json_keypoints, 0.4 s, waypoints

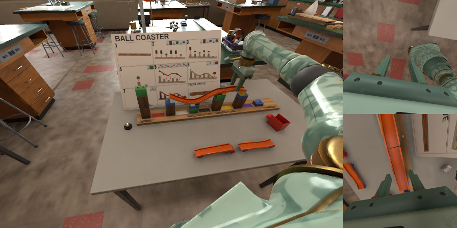R 495 -621 938, 1 3 -100, 93 -36 0, 47. L 396 333 961, 1 -1 -100, -43 -90 0, 50. Base. Head -29 46. Camera 153 -40 1331, 60 -34 -72, -49 -87 0
{"right": {"points": [493.6, -624.5, 1058.3, 463.2, -608.4, 938.5, 526.0, -632.7, 938.2]}, "left": {"points": [395.1, 333.9, 1080.8, 381.1, 301.3, 960.9, 411.1, 365.0, 960.8]}, "base": [0.0, 0.0, 0.000], "head": [-0.514, 0.806]}

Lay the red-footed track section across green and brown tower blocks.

{"right": {"points": [460.9, -554.8, 1087.1, 425.3, -551.1, 967.7, 488.1, -575.4, 967.3]}, "left": {"points": [394.8, 333.6, 1081.3, 380.7, 300.9, 961.4, 410.8, 364.6, 961.2]}, "base": [-0.2, 0.2, 0.001], "head": [-0.511, 0.807]}
